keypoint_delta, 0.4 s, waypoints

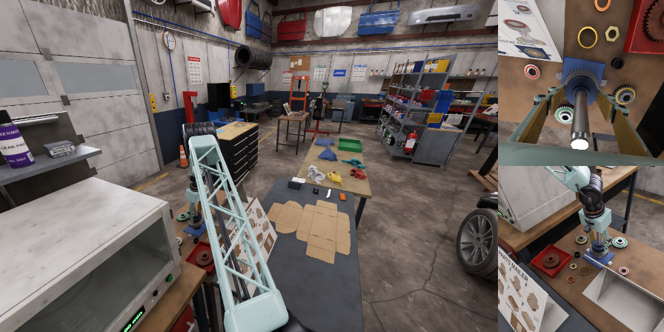R -372 874 1032, -18 98 7, -39 -1 -92, 81. Camera 989, 0 43 90, 100 0 0

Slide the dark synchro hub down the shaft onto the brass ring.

R500508499506499515495501489
